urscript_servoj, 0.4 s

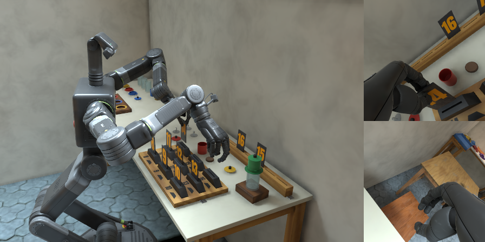R joints 127 79 -101 106 -115 101 -107, 432 -500 291, 0 0 -100, 58 -82 0, 23, tips 15 28 124, 23 65 125, 7 66 126, -10 40 66, -22 39 59. L joints 115 22 -107 124 65 -89 117, 419 54 174, 5 1 -100, -97 -24 -5, 0, tips 15 -40 124, 24 -54 125, 7 -54 125, -10 -41 57, -22 -41 51. Torso joints 266. Base. Camera 137 -1450 850, 16 90 -40, 98 -18 -1
servoj([2.2144, 1.3770, -1.7712, 1.8476, -2.0117, 1.7551, -1.8644]) # right
rq_move(195) # right
set_thumb([0.015, 0.028, 0.124]) # right
set_index([0.023, 0.065, 0.125]) # right
set_middle([0.007, 0.066, 0.126]) # right
set_ring([-0.010, 0.040, 0.066]) # right
set_little([-0.022, 0.039, 0.059]) # right
servoj([2.0101, 0.3912, -1.8749, 2.1649, 1.1381, -1.5508, 2.0467]) # left
rq_move(255) # left
set_thumb([0.015, -0.040, 0.124]) # left
set_index([0.024, -0.054, 0.125]) # left
set_middle([0.007, -0.054, 0.125]) # left
set_ring([-0.010, -0.041, 0.057]) # left
set_little([-0.022, -0.041, 0.051]) # left
set_torso([0.266])
set_base([0.000, 0.000, 0.0000])

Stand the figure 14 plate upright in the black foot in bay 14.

set_thumb([0.015, 0.027, 0.124]) # right
set_ring([-0.010, 0.040, 0.065]) # right
set_little([-0.021, 0.039, 0.059]) # right
servoj([1.9848, 0.3667, -1.8856, 2.1755, 1.1136, -1.5614, 2.0877]) # left
set_thumb([0.016, -0.048, 0.121]) # left
set_index([0.023, -0.051, 0.124]) # left
set_middle([0.006, -0.051, 0.124]) # left
set_ring([-0.010, -0.042, 0.056]) # left
set_little([-0.021, -0.041, 0.051]) # left
